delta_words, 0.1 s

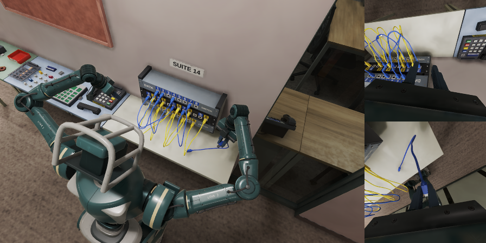R 226 877 512, -19 97 -16, 66 0 -75, 14. L -311 818 752, 32 91 26, -70 4 72, 34. Base. Camera 1929, 3 81 59, 100 -4 0

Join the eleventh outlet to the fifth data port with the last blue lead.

R left 10 up 40 away 5 cw 9 close 14 L right 34 up 1 near 15 tipnear 6 ccw 7 tipright 1 B500500500
